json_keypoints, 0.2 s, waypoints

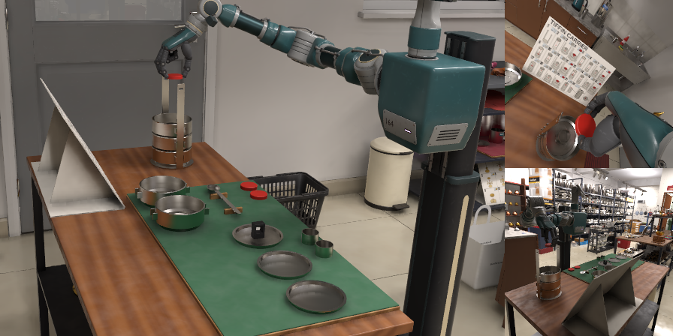R 479 -611 290, 1 1 -100, 99 -11 0, 42, tips 15 19 124, 23 75 125, 6 77 125, -10 42 56, -22 42 51. Base. Camera 1129 1317 737, -41 -85 -34, -91 41 5
{"arm": {"points": [478.2, -612.6, 409.6, 448.1, -607.5, 289.5, 509.7, -614.4, 289.7], "thumb": [14.9, 19.2, 124.0], "index": [23.5, 75.4, 125.2], "middle": [6.1, 76.7, 124.9], "ring": [-10.4, 42.3, 56.1], "little": [-21.8, 41.7, 51.4]}, "base": [0.0, 0.0, 0.000]}

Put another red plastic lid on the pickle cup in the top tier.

{"arm": {"points": [480.1, -620.0, 368.6, 457.3, -619.4, 248.5, 504.3, -621.9, 248.8], "thumb": [15.4, 35.6, 120.8], "index": [22.7, 69.3, 124.4], "middle": [6.1, 67.0, 122.2], "ring": [-10.7, 42.6, 55.7], "little": [-21.4, 41.6, 51.4]}, "base": [-0.3, 0.7, 0.000]}
